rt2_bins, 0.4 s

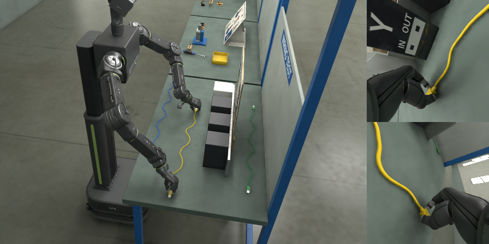R 438 -508 13, -3 -44 -90, 100 -6 0, 2, tips 13 29 104, 14 52 105, 5 37 55, -8 34 50, -18 33 45. L 477 190 13, 2 44 -90, -100 5 0, 3, tips 12 -27 104, 13 -50 105, 5 -37 56, -8 -34 51, -18 -33 46. Base. Camera 603 -1585 1329, -9 78 -62, 99 15 5

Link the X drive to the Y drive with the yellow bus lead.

0 130 144 152 128 128 148 255 128 128 128 128 128 128 128 128 127 128 128 127 128 129 127 128 124 152 128 127 110 255 128 128 128 128 128 128 128 128 127 128 128 127 128 127 127 128 128 128
